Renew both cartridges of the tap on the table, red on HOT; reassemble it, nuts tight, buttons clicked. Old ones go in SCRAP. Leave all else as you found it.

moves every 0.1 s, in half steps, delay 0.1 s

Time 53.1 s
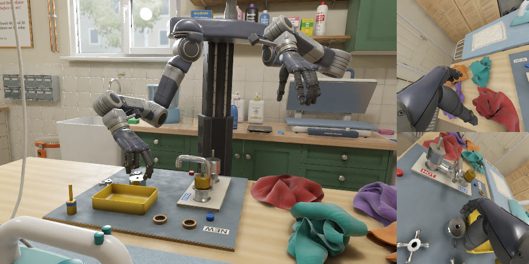C510 R453569455500600500584500446063t515507625i524586625m507586625r490540566l479539560e454534536 L565509448500600500471500596096t515512623i521394624m504394625r487393622l472396602e624479511

R513486496500506500500m500499500
R540458487500516500500t500505500i500497500m500497500l500500499
R562440478500522500500t500502500l500501500
R579444473500524500500t500503500i500498500
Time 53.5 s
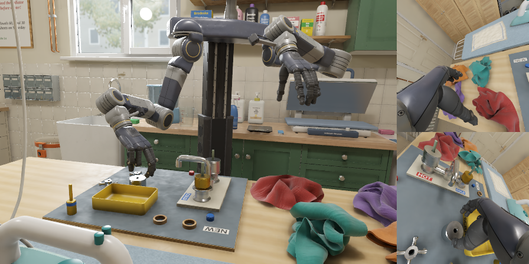C510 R457565453500600500581500441062t515508625i524585625m507585625r490540566l479539560e460536533 L565509447500600500471500596096t515512623i521394624m504394625r487393622l472396602e624479511

R588452468500524500500t501508499i500496500m500495499r500500498l500500499
R590456467498524501500t500501500i500499500m500499500r500500501l500499500
R590460467498526501500r500500501
R592466466500526500500l500500501
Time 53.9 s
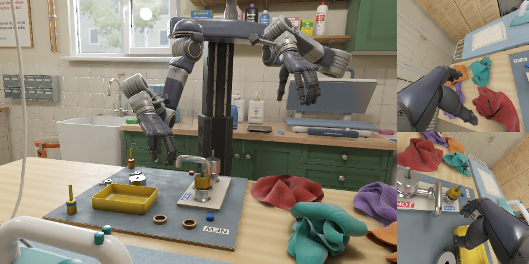C510 R475554446500600500569500428052t515514624i524581625m507581625r490540565l479539559e463536531 L566509448500600500471500596096t515512623i521394624m504394625r487393622l472396602e624479511

R592470466500526500500
R590474467499524498500e517492461
R579480473499520498500
R557492480500516500500
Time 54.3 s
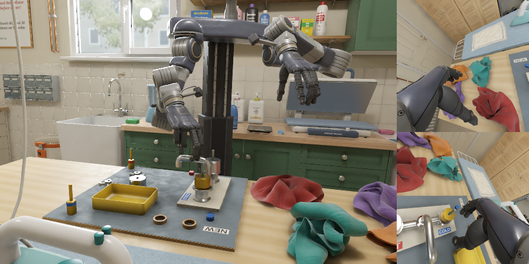C510 R495548438500600500554500416056t515511625i524582625m507582625r490540566l478539560e466535523 L565508448500600500471500596096t515512623i521394624m504394625r487393622l472396602e624478511

R534500489498510501500
R514500498
hold
hold
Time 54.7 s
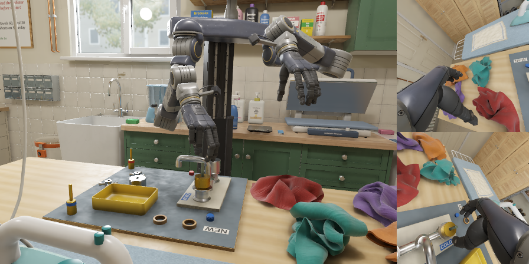C510 R503547434500600500547500412056t515511625i524582625m507582625r490540566l478539560e468534520 L566509447500600500471500596096t515512623i521394624m504394625r487393622l472396602e624478511

hold
R501524502
R501548502
R499562504
